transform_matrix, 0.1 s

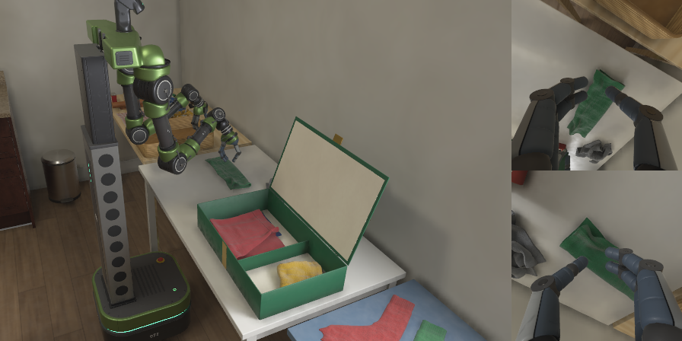R 495 -62 153, 2 0 -100, -73 68 -2, 24, tips 0 -21 146, 12 20 146, -12 20 147. L 459 253 204, 2 1 -100, 93 37 2, 25, tips 0 21 145, 12 -21 146, -12 -21 146. Base. Camera -358 -1929 1185, 42 78 -47, 89 -45 5
right matrix: -0.683 -0.730 0.022 0.495 -0.731 0.683 -0.004 -0.062 -0.012 -0.019 -1.000 0.153; gripper: 0.024; thumb: 0.000 -0.021 0.146; index: 0.012 0.020 0.146; middle: -0.012 0.020 0.147
left matrix: -0.374 0.927 0.017 0.459 0.927 0.374 0.007 0.253 0.000 0.019 -1.000 0.204; gripper: 0.025; thumb: 0.000 0.021 0.145; index: 0.012 -0.021 0.146; middle: -0.012 -0.021 0.146
base: 0.000 0.000 0.000

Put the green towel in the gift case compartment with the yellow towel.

right matrix: -0.716 -0.698 0.012 0.500 -0.698 0.716 -0.005 -0.058 -0.005 -0.012 -1.000 0.154; thumb: 0.000 -0.022 0.145; index: 0.012 0.021 0.147
left matrix: -0.378 0.926 0.001 0.462 0.926 0.378 0.008 0.256 0.007 0.004 -1.000 0.212; index: 0.012 -0.020 0.146; middle: -0.012 -0.021 0.147
